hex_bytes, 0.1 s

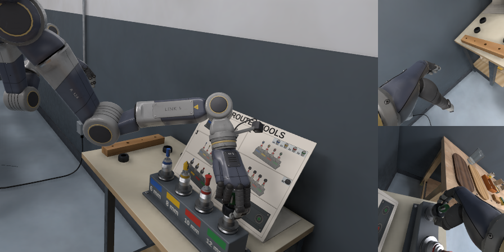R 144 397 573, 0 100 1, 30 0 -95, 35, tips 16 22 124, 24 72 125, 6 72 125, -10 42 56, -22 42 51. L -455 310 1252, 0 100 0, -89 0 -45, 96, tips 15 12 123, 21 -106 124, 4 -106 125, -13 -107 122, -28 -104 102. Base. Camera 529, 4 34 94, 99 -11 0

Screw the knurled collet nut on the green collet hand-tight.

8018047F67F57FAA05A367F77C98008008268008018237FE800800800800800800800800800800800800000800800800800800800800800800800800800800800800800800800
